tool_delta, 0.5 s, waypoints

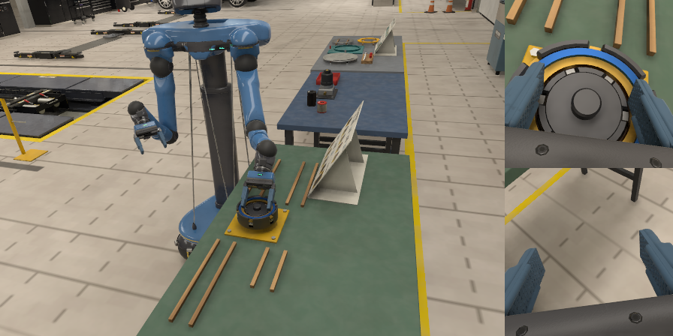R -484 717 1516, 42 57 -71, -86 -1 -51, 94. L -34 765 1097, -22 57 -79, -97 0 26, 83. Base. Camera 848, -3 49 87, 100 6 0

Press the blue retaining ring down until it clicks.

R500500500 L510500501500500500511 B500500500
